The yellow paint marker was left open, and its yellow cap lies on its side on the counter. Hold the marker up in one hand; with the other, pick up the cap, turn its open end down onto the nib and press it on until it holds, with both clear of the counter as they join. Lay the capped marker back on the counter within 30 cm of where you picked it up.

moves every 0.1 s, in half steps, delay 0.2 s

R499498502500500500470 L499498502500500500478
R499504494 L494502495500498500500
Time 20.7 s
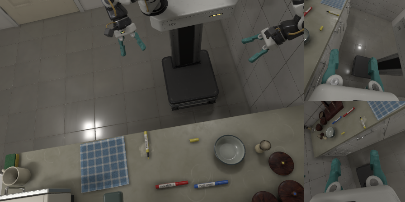C567 R456672374523575438404529499072e523633413 L562688375420559490486499599072e572603429

R499514482499500502500 L487510485500496500500
R499532462499498504500 L473522466500490497500
R498548440498498509500 L459534445501486496500
R497560425497498510500 L450542431501482496500
R498566418499496512500 L444546422500480497500
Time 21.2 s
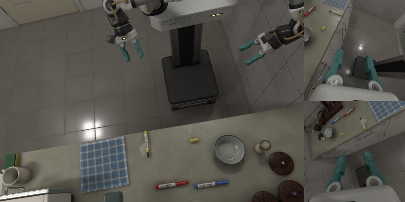C567 R456677368522575438404527498042e523634412 L559691370421559486482499598050e571604426

R499568416499496512500 L443548420500478497500
R499568416497498510500 L443548420501476496500
R498566418496498512500 L443548423499476494500
R499566416496498512500 L443548423499478494500
R499568416497498513500e486554469 L444548422499478494500
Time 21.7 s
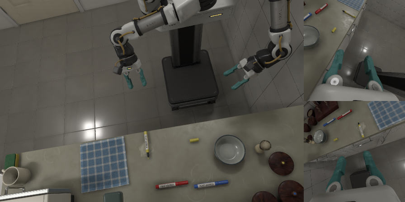C567 R456695346518576438402518494042e521641406 L544704349426562474465498594050e568612415

R499568413499496512500e480556467 L444548422501476496500
R499570416497496510500e476554469 L446550423500478497500
R500572419497498510500e474552472 L445552424498480496500
R500574424497498510500e471554472 L447556428498480496500
R499578429497498510500 L451562432500482497500
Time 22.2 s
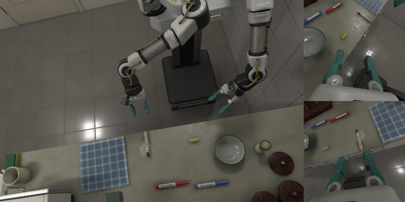C567 R456713324512577437401508491042e516653397 L530717329434565462449498586050e561625404

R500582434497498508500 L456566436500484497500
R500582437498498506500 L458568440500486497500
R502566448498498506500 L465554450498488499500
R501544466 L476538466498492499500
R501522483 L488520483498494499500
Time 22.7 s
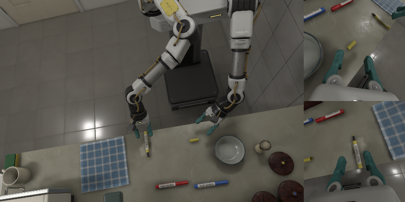C567 R456734305509577437401502489042e507667391 L518734312441567454438499578050e553646396

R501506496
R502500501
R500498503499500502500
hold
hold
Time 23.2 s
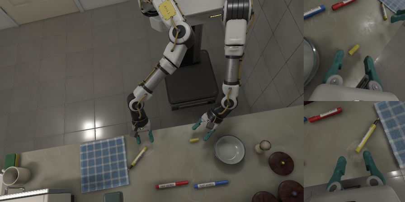C567 R456739302508577436401501488042e503671389 L515738308443567452435500576050e550655395

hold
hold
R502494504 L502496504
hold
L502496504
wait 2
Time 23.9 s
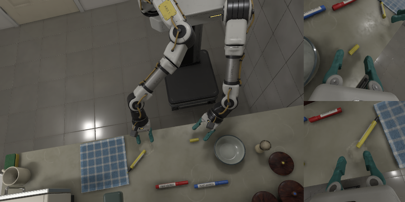C567 R456738302507577436401500488042e503671389 L515738308443567452435500576050e550654395

R496498495497506500500 L499500502
R491498485497512500500 L496504499
R484500472494522501500 L491508493
R477502462492528501500 L487512490
R473502456489532501500 L486514489
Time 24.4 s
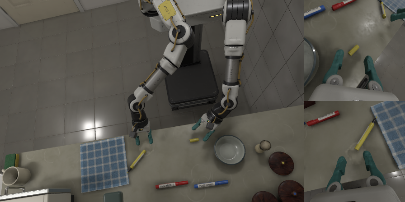C567 R455738300504576435400500494042e502672389 L515739307443567452435500576050e550655395

R472502458490534503500 L485514491
R472502458490534503500 L485514491498498499500
R473502456489534501500 L488514493
R475506458489530501500 L491512495
R479512461492524501500 L494510498
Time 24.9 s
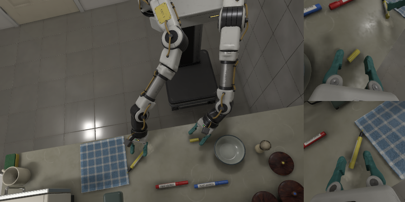C567 R447740288483571431403499523042e496674386 L510743304444567452435500576050e548664395

R485522471494514501500 L497508500
R492528481 L500508503
R498522493497502500500 L500504503
R502514501 L502504504
R502506504 L502500504
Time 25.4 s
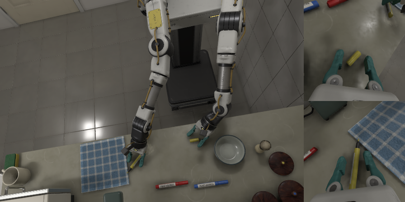C567 R443745279473567431407500537042e481681385 L509746303444567451435500576050e547670395

hold
hold
R502500504500498500460 L502500504500500500460
R502500504500500500490 L502498504500500500460
R502500504500500500490 L502498504500500500460
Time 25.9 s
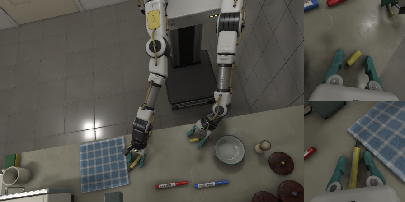C567 R443747279472567431407500537042e478684385 L509746303444567451435500576050e547672395

R501500506502500501460
R501500506502500501490 L503500500500500500460
R498500506500500500468
L500498503
R496498505
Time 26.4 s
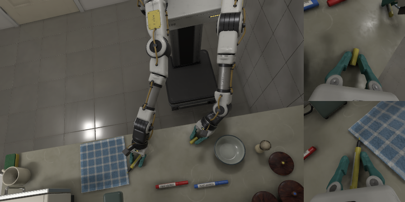C567 R443747279472567431407500537017e479684385 L509747303443567452435500576014e547672395

hold
R500488503 L500496503
R502478504 L502492504
R502466504 L502482504
R502462507 L502472504
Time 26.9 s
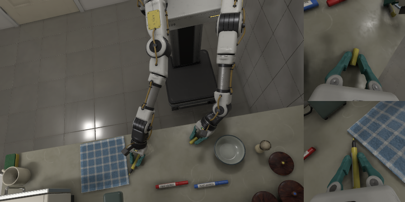C567 R442746279473567431407500537013e479683385 L509747303444567452435500576014e547672395

R502462507 L501466506
R501470506 L501464506
R501482506 L502470504
L502476504
L502486504
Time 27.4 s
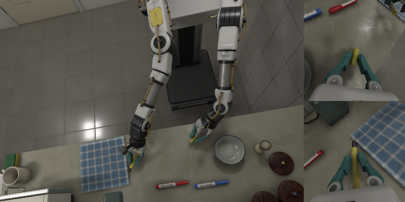C567 R443738279473567431407500537013e484678384 L509740303444567452435500576014e547665395

hold
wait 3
R501496506
hold
R501494506
hold
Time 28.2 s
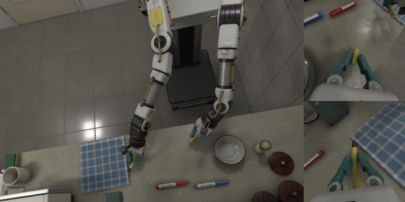C567 R443738279473567431407500537013e485677384 L509738303444567452435500576014e546662395

hold
hold
R505488509497496500500 L501486506497504498500
R510478513493494499500 L498472506492510494500
R523462520488488499500 L497450508489516489500
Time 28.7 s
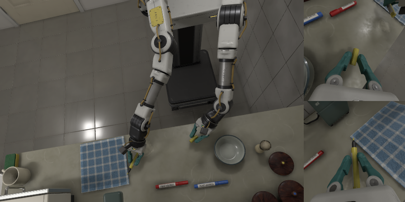C567 R443738279473567431407500537013e485677384 L509738303444567452435500576014e546662395

R529452528486484499500 L494434511485522483500
R532444530480480500500e567492524 L491422511483526479500
R535440530477480500500e565508527 L490418510482528478500
R536438525477478500500e553512526 L490418510482528478500
R534442524478478498500 L490420510483528479500
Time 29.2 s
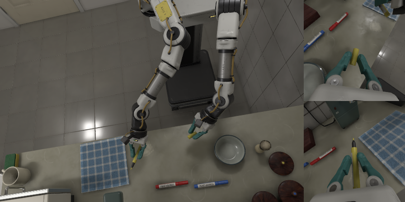C567 R449727284483557420403505524013e498670387 L507723304444569453451518585014e544650397

R533448523477478497500 L493422509483528479500
R530456523477478497500 L493428509482530478500
R528462522477476497500 L494434508480528480500
R530462520476476499500 L495436506480528480500
R530464520477476500500 L495440506483528479500
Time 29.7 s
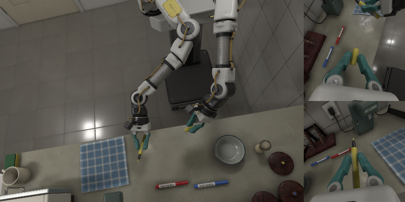C567 R457714290500540408401510504013e509673393 L505704306446572456479539590014e541637401

R530464523478478498500 L495440506483528479500
R530464523477478497500 L495440506480528480500
R529464525477476497500 L495440506480528480500
R530464523478476498500 L495440506482530478500
R530464523478476498500 L495440506482528478500
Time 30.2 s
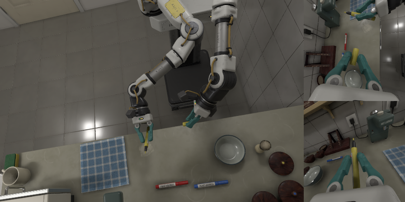C567 R464705296518521404402509483013e512676396 L503688307449574457510555583014e540631405

R528464522477478497500 L496440505480528480500
R529464525477478497500 L495440506482528481500
R529464525478476498500 L497440508482528478500
R529464525478476498500 L497440508482528478500
R529464525478476498500 L495440506482528478500
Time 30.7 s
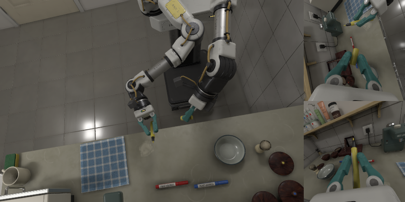C567 R471696302537502407407505463013e513678397 L502673308452576457540563566014e539627408

R529466525478478498500 L495440506482528481500
R529466525477478497500 L495440506482528481500
R529464525477476497500 L497442508480528480500
R529464525478476498500 L497446508482528478500
R528464526478478498500 L494454508482528478500
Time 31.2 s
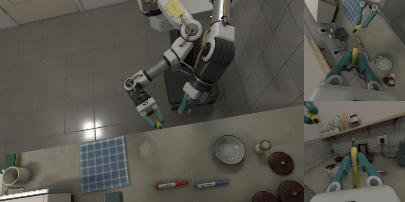C567 R478687308554483417416497446013e512678396 L500658308456578456566562542014e539625409

R528464526477478497500 L491476508480528480500
R528464526478478498500 L489496511482528481500
R526466525478478498500e490512497 L486512515482528481500
R524468524480480500500e492522501 L486518515483526482500
R518476519484484498500e492522501 L489518511488518486500
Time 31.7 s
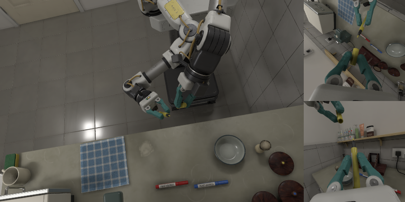C567 R484678314568468434428486432013e511678395 L498651310459578454584552513014e538625409

R513484515490488497500e494514501 L493510509492512491500
R508490509e496506499 L498504506496506495500
Re497504500
R503496502499500502500
R500498503
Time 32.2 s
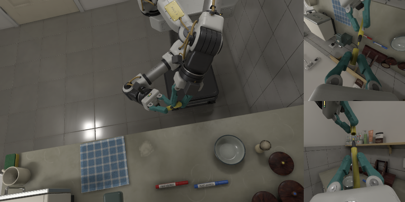C567 R488674317574461445435480427013e510682396 L495655312460578452590544498014e536622412

hold
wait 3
R503498502
R504498501
hold
R502498501
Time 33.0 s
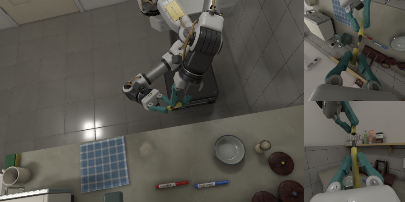C567 R488674317574462445435479427013e510682396 L495655312460579453590544498014e536622412

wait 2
L504506505497500500500
L502512507
L498516509499500502500
L495518509
L495520509
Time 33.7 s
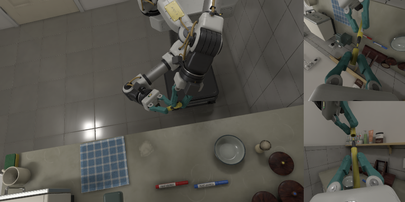C567 R488674317574462445435479427013e510682396 L495656312460578452590544498014e536621413

L494518508
L494516508
L493518509
L493522509
L493522509
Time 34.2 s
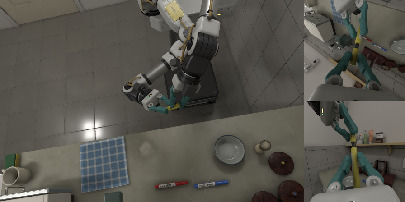C567 R488674317574462445435479427013e510682396 L493661313460578452589545498014e535620415

L494518508
L494516508
L497514508
hold
hold
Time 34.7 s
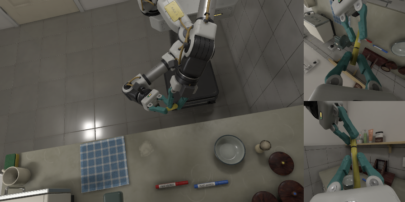C567 R487676317574462445435480427013e509683396 L492665314460577451589545498014e534620416

R507488501501502493500 L495516506504502495500
R509490502504504488500e516504512 L494520508506502492500
R510488500504506488500e516510515 L493522509506504492500
R510486500502504491500e513508513 L493522509505504494500
L493524509
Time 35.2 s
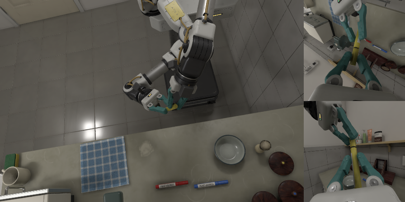C567 R487676317572461443433484427013e510683397 L492666314462579451590543498014e533620416

L493524509
R510482497497500498500 L493524509
L493524509
hold
L490524510507502498500
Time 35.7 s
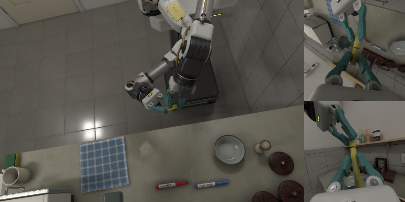C567 R487677317570460440431488428013e512685398 L492666314463579452591541496013e533621415

hold
hold
hold
hold
L493524509
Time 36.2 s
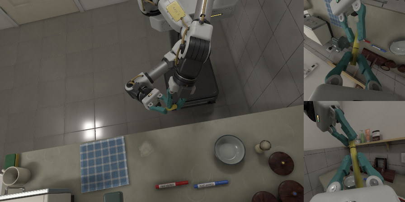C567 R487677317569460440431488428013e512685398 L491667314463580452592540496013e533621415

hold
hold
L491524511
hold
L491524511
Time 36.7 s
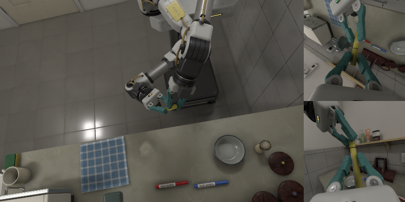C567 R487677317569460440431488428013e512685398 L491667315463580452592540496014e533621415

hold
L490526510
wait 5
L491526511
hold
hold
L489528511
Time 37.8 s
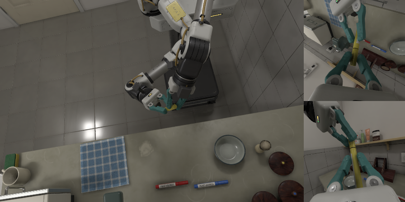C567 R487677317569461440431488428013e512685398 L491667315463580452592540496014e532621415

hold
hold
hold
L497512508
L502500504
L507488501
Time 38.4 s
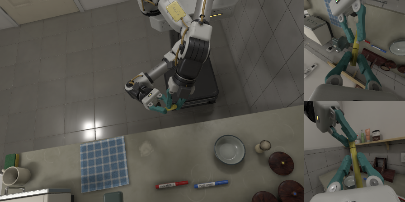C567 R487677317569461440431488428013e512685398 L491668315463580452592540496014e532621416

L508480499
L508482499
L506484499
hold
hold
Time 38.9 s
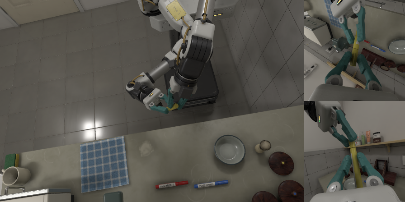C567 R488674316569459441431488428013e512684398 L492665314463581455592539497014e533623414

hold
L502496504499498502520
L499502504
L499502504
hold
L505492506
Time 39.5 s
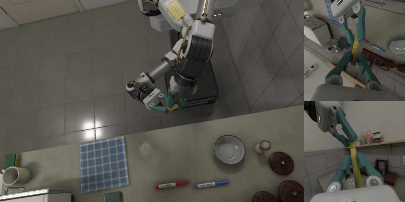C567 R488674316569459441431488428013e512684398 L492665314463581455592540497016e533623414

L511480511
R500504500504504501500 L517464518e516478512
R495512496509508502500 L521454522500498503500
R490524490516514502500 L521452522504494505500
R485532483520520503500 L518456519507490508500
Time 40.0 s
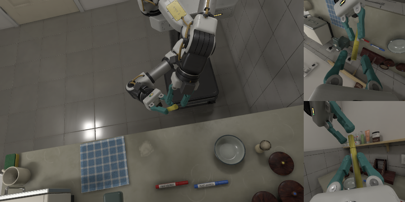C567 R488675316568460439430489429013e512684398 L494660316463581454592540497034e534620416

R482540481525524504500 L513462515510486510500
R480542480528526504500 L510468513511482511500
R480544480528528504500 L510470513511482511500
R480544480528528504500 L507472513509484512500
R482544481528526504500 L507478511505488509500
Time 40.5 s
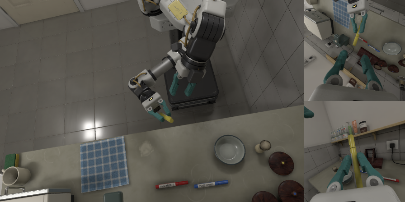C567 R484684312558474423420499441013e515685401 L498651319462581456588546509034e537615419

R481544483528526504500 L505484509505492506500
R481544483528526504500
R479542481528526504500
R480544480528528504500 L500498503
R479544481528528504500
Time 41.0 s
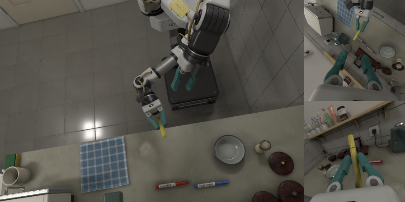C567 R478697305536499407407509464013e518684404 L499646321460581457583552520034e538613420

R481544483528526504500
R479542484529526502500
R479544484528526504500
R479544484528528504500
R479546484528528504500
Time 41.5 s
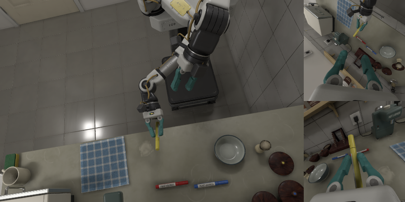C567 R472709300513523404401512489013e520681404 L499646321460581457583551520034e538613420

R478548483528526504500
R476556482529526505500
R473564479530526503500
R472572478529526502500
R470576477528526504500
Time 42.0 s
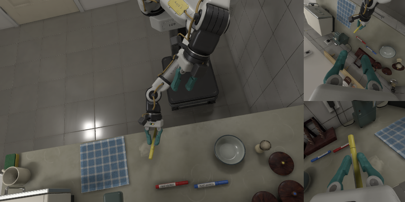C567 R466724295490546412401508515013e518675400 L499646321460581457583552520034e538613420

R475572480525524504500
R481562483519520502500
R489544489512512501500
R495526494506506499500
R499516502
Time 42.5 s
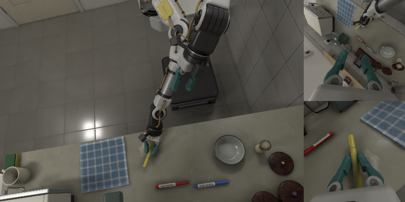C567 R460743289472563427407501536013e503669389 L499646321460581456583552520034e538613420

R500510503
hold
hold
hold
R502498504500500500521
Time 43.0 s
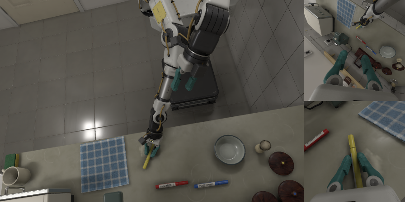C567 R459746288472564429407500537013e497668386 L499646321460581457583551520034e538613420

hold
hold
hold
hold
hold
hold
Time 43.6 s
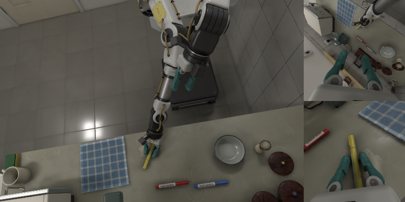C567 R459746288472564429407500537033e496668386 L499646321460581457583551520034e538613420

hold
R501492506
R503484510
R508468519
R513448533
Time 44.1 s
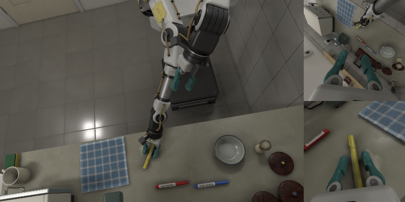C567 R459746288472564429407500537034e497668386 L499646321460581457583551520034e538613420

R518436549
R524432561
R524440561
R517456546
R509474527
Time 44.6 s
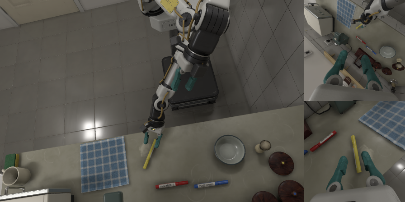C567 R464732299472564429407500537034e511660393 L499646321460581457583551520034e538613420

R503490512
hold
hold
hold
hold
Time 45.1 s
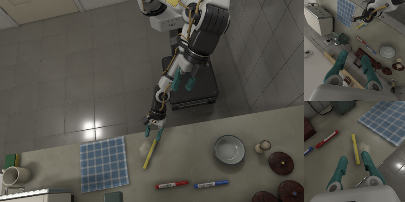C567 R465728303472564429407500537034e517655398 L499647321460581457583551520034e538613420

hold
hold
hold
hold
hold
